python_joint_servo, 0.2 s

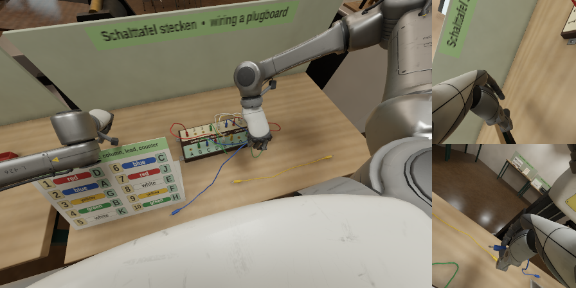R joints 84 65 -107 113 -61 76 49, 366 -236 1002, -1 2 -100, -100 0 1, 0, tips 18 38 122, 21 60 123, 7 49 68, -12 47 60. L joints 50 67 -77 129 17 -77 60, 582 287 983, 14 42 -90, -95 32 0, 12, tips 16 -30 122, 18 -71 124, 7 -47 80, -11 -43 71. Torso joints 817. Base. Head -17 59. Camera 120 -19 1500, 49 -15 -86, -28 -96 0
right.servo_j([1.460, 1.140, -1.873, 1.981, -1.058, 1.326, 0.861])
right.gripper.move(0.000)
right.move_thumb(0.018, 0.038, 0.122)
right.move_index(0.021, 0.060, 0.123)
right.move_middle(0.007, 0.049, 0.068)
right.move_ring(-0.012, 0.047, 0.060)
left.servo_j([0.870, 1.168, -1.346, 2.255, 0.299, -1.352, 1.044])
left.gripper.move(0.012)
left.move_thumb(0.016, -0.030, 0.122)
left.move_index(0.018, -0.071, 0.124)
left.move_middle(0.007, -0.047, 0.080)
left.move_ring(-0.011, -0.043, 0.071)
torso.move(0.817)
base.move(0.000, 0.000, 0.000)
head.move(-0.289, 1.030)

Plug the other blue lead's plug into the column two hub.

right.servo_j([1.424, 1.090, -1.788, 1.846, -0.952, 1.324, 0.711])
right.move_thumb(0.019, 0.051, 0.117)
right.move_index(0.022, 0.049, 0.117)
right.move_middle(0.007, 0.048, 0.068)
right.move_ring(-0.011, 0.046, 0.060)
left.move_index(0.017, -0.071, 0.124)
left.move_ring(-0.011, -0.044, 0.071)
head.move(-0.287, 1.030)
